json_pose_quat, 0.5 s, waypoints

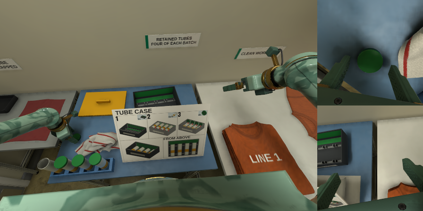R 441 -361 333, 57 14 -81, 20 -98 -3, 110. L 416 440 32, 0 -1 -100, -86 -51 0, 68. Base. Camera 96 -6 716, 58 -5 -81, -8 -100 0
{"right": {"position": [0.441, -0.361, 0.333], "rotation": [0.043, -0.947, -0.093, -0.305], "gripper": 0.110}, "left": {"position": [0.416, 0.440, 0.032], "rotation": [0.005, 0.869, -0.494, 0.005], "gripper": 0.068}, "base": [0.000, 0.000, 0.000]}

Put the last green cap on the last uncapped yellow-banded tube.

{"left": {"position": [0.417, 0.438, 0.015], "rotation": [0.003, 0.869, -0.495, 0.006]}}
